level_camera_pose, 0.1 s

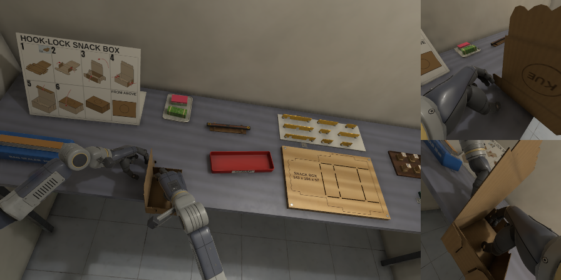R -36 857 374, -15 94 31, -43 -35 83, 49, tips 15 15 124, 24 79 126, 6 79 126, -10 40 66, -22 39 59. L -122 851 435, 52 83 -19, -46 9 -88, 50, tips 15 -14 125, 24 -79 126, 6 -80 125, -10 -41 66, -21 -39 60. Base. Camera 884, 12 82 56, 99 -15 0
R491714344485594531457465583049t500500500i500500500m500500500r500500500l500500500 L470713359552583481454509412050t500500500i500500500m500500500r500500500l500500500 B500500500

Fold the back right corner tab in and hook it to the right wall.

R491716344485594531457466584060t501489501r500499500 L470713359552583481454508412050i500499500
